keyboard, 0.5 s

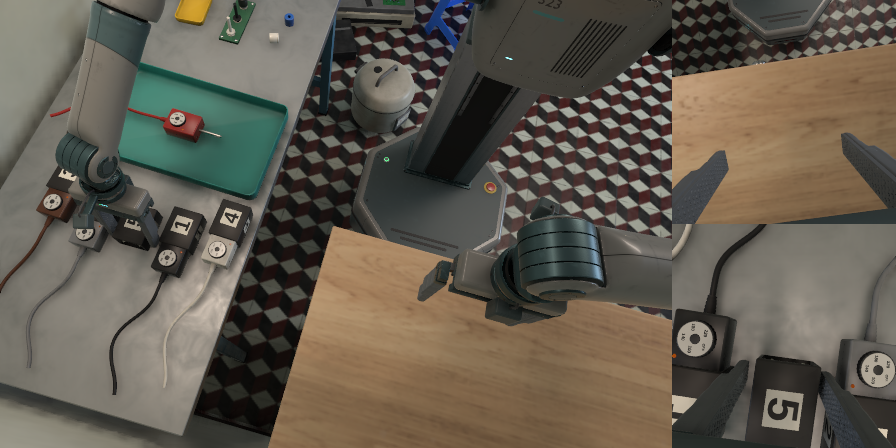R -361 907 305, -4 99 -17, -96 0 26, 79. L 248 664 122, 0 100 0, 97 0 -26, 128. Camera 1737, 6 93 35, 100 -7 0

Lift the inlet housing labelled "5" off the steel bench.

R> f1
